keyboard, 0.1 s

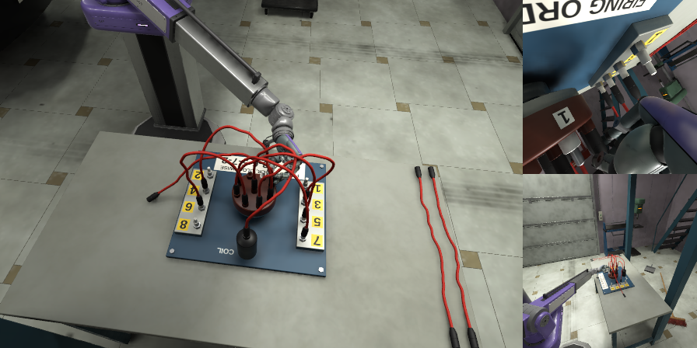R 53 702 483, -53 -19 -82, 77 29 -57, 5, tips 19 34 123, 23 59 122, 5 49 120, -8 28 64, -17 31 56. Base. Camera 823, 2 82 57, 100 -2 0

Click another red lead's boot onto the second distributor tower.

> s1 x5 thumb 1 1 -1 middle 0 -1 0
